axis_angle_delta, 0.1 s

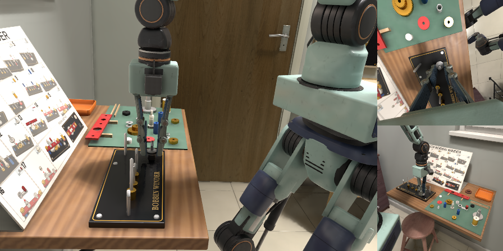R 446 -92 848, 0 0 -100, -92 40 0, 21. Base. Camera 689 492 1137, -46 -81 -35, -88 47 7

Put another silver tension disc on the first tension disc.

position: 0.0 0.0 0.0; rotation: -0.01 -0.09 -1.00 0.3; gripper: 1.7
base: 0.0 0.0 0.0
